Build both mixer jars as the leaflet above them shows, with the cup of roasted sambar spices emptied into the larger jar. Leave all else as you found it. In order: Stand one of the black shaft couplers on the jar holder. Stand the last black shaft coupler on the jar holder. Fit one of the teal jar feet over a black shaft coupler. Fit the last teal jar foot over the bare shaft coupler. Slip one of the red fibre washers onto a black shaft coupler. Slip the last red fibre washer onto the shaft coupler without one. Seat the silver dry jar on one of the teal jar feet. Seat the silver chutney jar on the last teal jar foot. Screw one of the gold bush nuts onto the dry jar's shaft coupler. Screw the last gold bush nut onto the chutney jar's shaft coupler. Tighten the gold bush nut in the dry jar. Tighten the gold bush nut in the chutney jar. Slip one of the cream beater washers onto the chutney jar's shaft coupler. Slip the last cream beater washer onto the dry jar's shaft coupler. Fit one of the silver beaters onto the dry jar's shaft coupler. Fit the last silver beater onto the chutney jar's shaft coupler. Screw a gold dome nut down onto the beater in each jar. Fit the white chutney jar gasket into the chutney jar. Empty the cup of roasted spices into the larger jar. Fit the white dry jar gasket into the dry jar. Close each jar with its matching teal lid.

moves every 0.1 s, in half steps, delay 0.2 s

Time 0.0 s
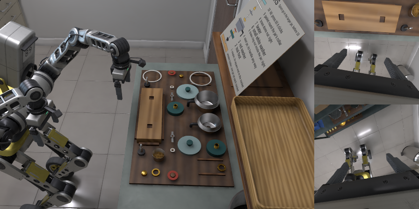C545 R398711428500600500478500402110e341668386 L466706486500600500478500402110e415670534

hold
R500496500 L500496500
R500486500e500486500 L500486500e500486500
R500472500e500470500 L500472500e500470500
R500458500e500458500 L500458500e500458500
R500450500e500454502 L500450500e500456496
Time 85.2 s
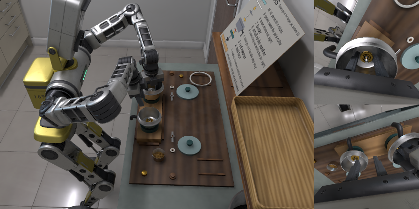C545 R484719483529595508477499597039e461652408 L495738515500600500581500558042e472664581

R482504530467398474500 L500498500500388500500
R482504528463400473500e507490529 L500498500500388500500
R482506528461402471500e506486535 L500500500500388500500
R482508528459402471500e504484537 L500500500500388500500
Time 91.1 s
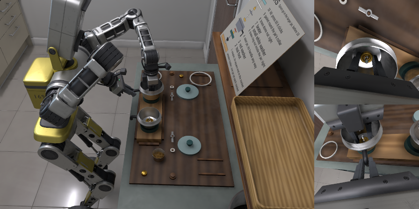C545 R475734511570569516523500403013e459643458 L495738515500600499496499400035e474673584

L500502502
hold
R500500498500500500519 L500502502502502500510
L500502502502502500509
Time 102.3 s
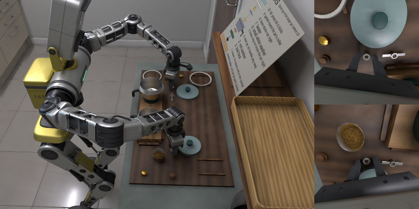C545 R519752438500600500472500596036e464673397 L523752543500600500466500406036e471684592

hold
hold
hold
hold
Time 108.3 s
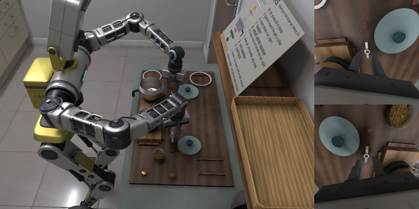C545 R520744457495599514404500472033e469679401 L522744524495599486594500465033e476676583

hold
R500516498 L502516500
R500532498 L502534500
R500538498 L500538500
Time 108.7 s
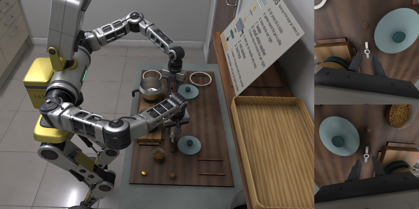C545 R520745457496599514404500472033e469680401 L522745524495599486594500465033e476677583

R500530500 L500528500
R500516502 L500516500
hold
hold
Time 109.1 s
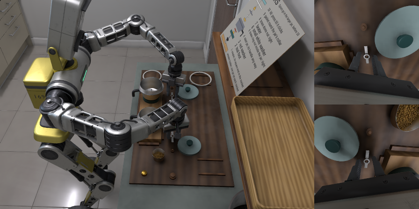C545 R520751457496599514404500472033e470683402 L522751524494599486594500465033e476680582

R500500498500500500467 L500500500500500500467
hold
hold
hold
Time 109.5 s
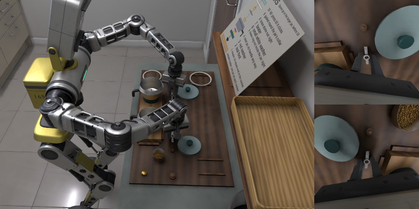C545 R520751457496599514404500472016e470683402 L522752524494599486594500465016e476680582

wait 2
R500484500 L500480500
R498464502 L500456500500498500500
R496438503500496500500 L496426500500494498500
R489420505500490500500 L488406497500486500500
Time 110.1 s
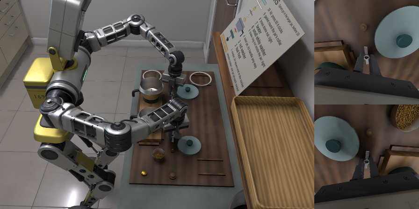C545 R520748457496599514404500472016e469681401 L522747524495599486594500466016e476678583

R479406510500480500500e488454499 L477390491500470500500e477440509
R464400516500470500500e486450500 L463390487500450500500e470432513
R447406524500456500500 L446406481500424500500e464434516
R432420528500442500500 L432432478500402502500e460438515
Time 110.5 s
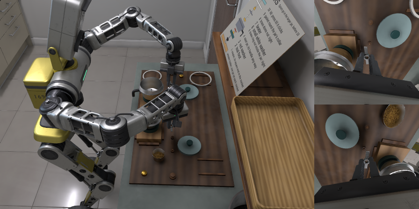C545 R515729459494599514409500460016e467672401 L517725523499599486599499487016e471666585

R421444533500432502500 L426468475500394502500e463446510
R419472533500430502500 L428494477500398502500e470452500
R436506529500444502500 L438516480500412502500
R457530519500462500500 L452528484500430500500
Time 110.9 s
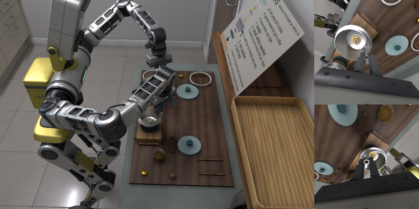C545 R499717465488599509437500423016e465667401 L503717518508599488583500556016e463654587

R479538510500480500500 L471534490500456500500
R492532503 L486530496498478500500
R500518500 L494520499
hold
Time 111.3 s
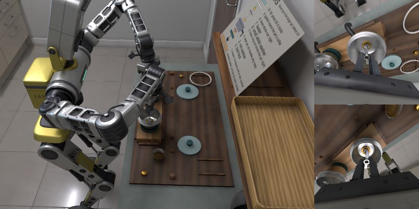C545 R493723468487599507452500412016e466670401 L495724515512599491558500581016e462651585

hold
hold
R500518500 L502518500
R500534500 L504534500
R500538500 L502538498
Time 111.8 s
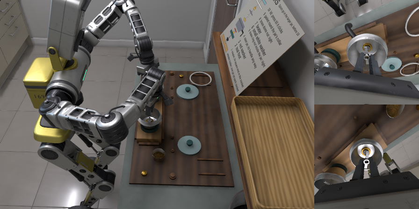C545 R493724468487599507452500412016e466671401 L495724515512599491558500581016e463652585

R500532500 L500530498
R500530500 L500528500
R500526498 L502528500e507504493
R500516500 L500518500
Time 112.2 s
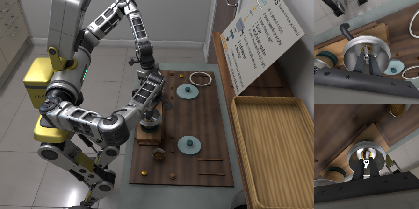C545 R493731468487599507452500412016e467674400 L495732515512599491558500581016e465655584

R500506500
hold
hold
R500500500500500500510 L500500500500498500510
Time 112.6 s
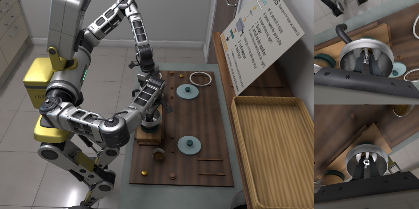C545 R493735468487599507452500412016e467675400 L496735515512599491558500581016e466655583

hold
hold
hold
R500490500 L500490500
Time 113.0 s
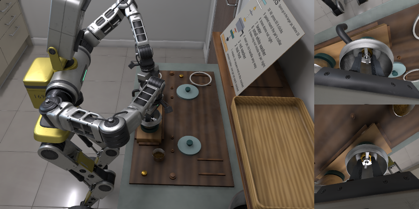C545 R493735468487599507452500412026e467675400 L496735515512599491557500582026e466655583

R500474500 L500472500
R501454492 L505446507500498502500
R499436478e481468488 L514424516500496502500
R496436453498498498500 L532424538502490504500
R493450423497498496500 L553440565501480506500
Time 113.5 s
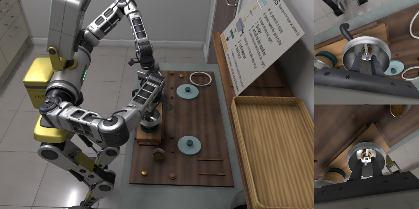C545 R493726466487599507452500412026e465671399 L497724517512599491556501583026e463652586

R492472398497498494514 L566470585501474508514
R491492388497498494500 L573498593503470508500
R489510388495496493500 L575520594503470506500e505520513
R491524392495496493500 L576532592503470506500
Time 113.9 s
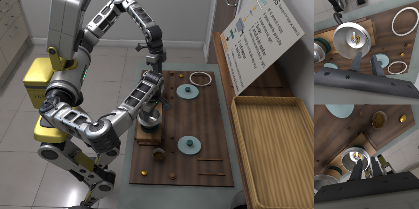C545 R492719449491599505453501412040e454671386 L508716531508599493544503590040e460655592

R491534394495496493500e432528447 L572542589505472507500
R490546398495498493500e429530453 L570552589505472507500e526550505
R493554408497498494500 L567558583503474504500
R493562423497498496500 L561564576503476504500
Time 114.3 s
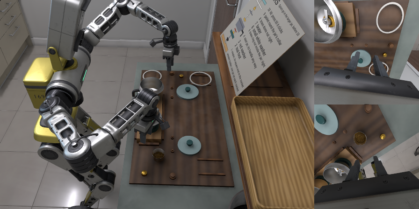C545 R490724426496600502455500411040e439677374 L523723550503600497523502597040e463662593

R495564441497498496500 L551564563504480502500
R497562461 L539562547504486502500
R498552482 L525552529502492500500
R499538494 L513542512
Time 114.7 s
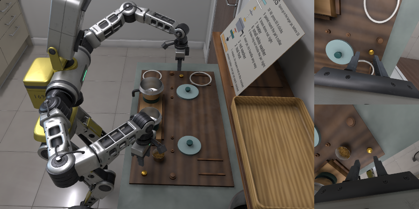C545 R489737411500600500456500410040e430684369 L535737565500600499507501600040e469671591

R500522500 L504526502
R500510500 L500512500
L500502500
hold
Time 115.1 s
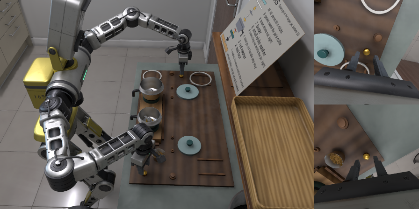C545 R489744410500600500457500410040e430686369 L537744568500600500504500600040e470674591

L500498500500498500500
hold
hold
R502520500 L500520498
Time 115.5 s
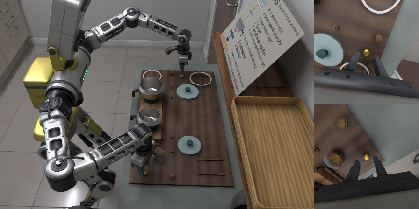C545 R489745410500600500456500410040e430686369 L537744568500600500504500600040e470674591

R502540500 L500540498
R500546500 L500546500
R500536500 L500536500
R500520500 L500520500
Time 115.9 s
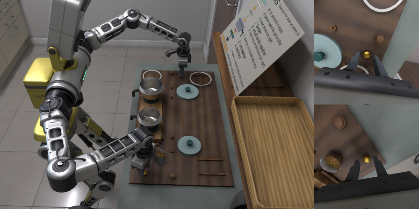C545 R489751410500600500456500410040e430687369 L537751568500600500504500600040e471677591

hold
L500500500
R500500500500500500460 L500500500500500500460
hold
